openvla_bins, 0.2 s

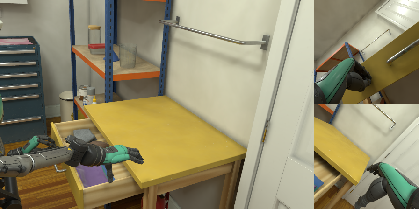R -114 220 957, 25 76 60, 73 -55 39, 96, tips 15 -10 124, 21 104 125, 4 105 126, -13 105 122, -27 100 105. L -514 206 1382, 81 16 56, -33 92 22, 0, tips 14 -39 124, 21 -47 125, 4 -49 125, -13 -51 121, -28 -53 109. Base. Camera 1515, 7 -92 -38

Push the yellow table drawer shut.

128 128 128 128 128 128 255 128 128 128 128 128 128 128 128 128 128 128 128 128 128 128 139 126 134 128 128 128 0 128 128 128 128 128 128 128 128 128 128 128 128 128 128 128 128 128 128
